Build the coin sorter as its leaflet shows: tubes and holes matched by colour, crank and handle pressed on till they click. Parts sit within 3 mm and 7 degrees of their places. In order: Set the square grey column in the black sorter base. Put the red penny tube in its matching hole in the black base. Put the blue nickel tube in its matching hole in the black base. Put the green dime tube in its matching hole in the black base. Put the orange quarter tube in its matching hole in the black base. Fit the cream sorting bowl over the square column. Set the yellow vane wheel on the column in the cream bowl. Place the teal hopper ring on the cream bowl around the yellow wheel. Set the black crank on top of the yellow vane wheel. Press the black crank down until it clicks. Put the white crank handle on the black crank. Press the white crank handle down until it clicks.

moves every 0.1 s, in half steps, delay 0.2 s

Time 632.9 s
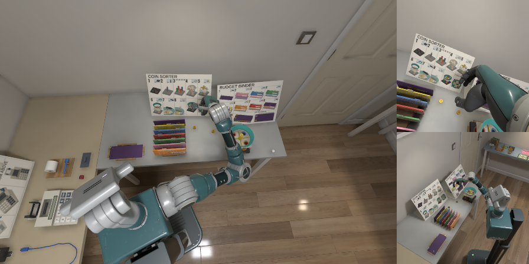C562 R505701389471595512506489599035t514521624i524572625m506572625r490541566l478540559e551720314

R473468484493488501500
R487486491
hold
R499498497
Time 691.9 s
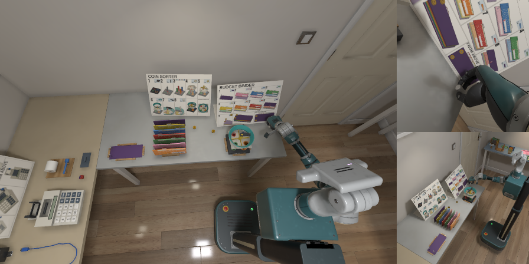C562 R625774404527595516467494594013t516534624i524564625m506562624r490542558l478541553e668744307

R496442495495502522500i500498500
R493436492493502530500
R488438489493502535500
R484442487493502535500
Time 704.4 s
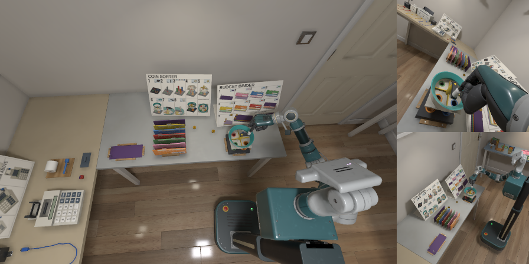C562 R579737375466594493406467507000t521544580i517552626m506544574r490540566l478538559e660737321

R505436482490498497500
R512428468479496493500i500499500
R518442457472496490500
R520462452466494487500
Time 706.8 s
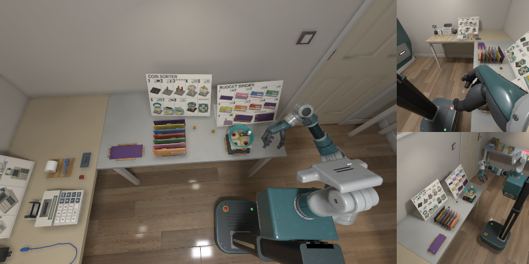C562 R595715342495577436400499507064t516506625i518591628m504579623r488564617l476549600e673722326

Rr500510498l500513495
Rm500504499l501505497
Rl500504498
hold
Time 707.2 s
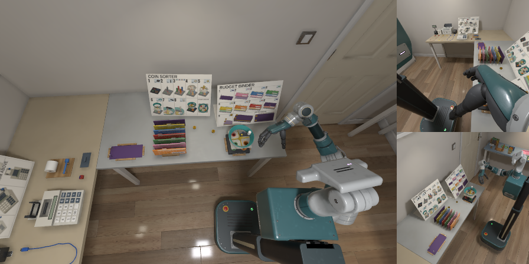C562 R595715342495577436400499507096t515488623i521606624m504606625r487606622l472601604e673722326

hold
hold
hold
hold
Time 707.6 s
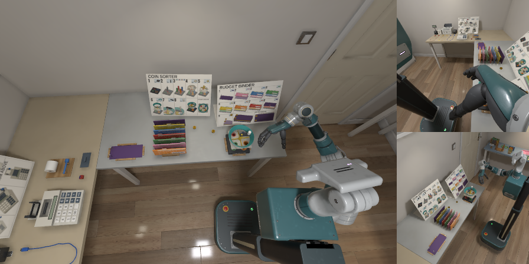C562 R595715342495577436400499507096t515488623i521606624m504607625r487607621l472604602e673722326

hold
hold
hold
hold
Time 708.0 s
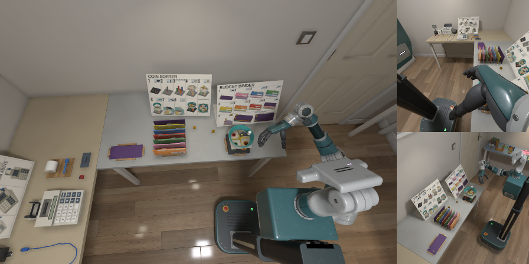C562 R595715342495577436400499507096t515488623i521606624m504607625r487607621l472604602e673722326

done
